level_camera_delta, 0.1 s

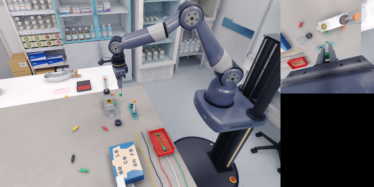R -102 550 780, 0 100 0, -29 0 96, 14. Base. Camera 730, 1 61 79, 100 -1 0

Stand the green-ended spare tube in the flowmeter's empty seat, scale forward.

R456501490500500501495
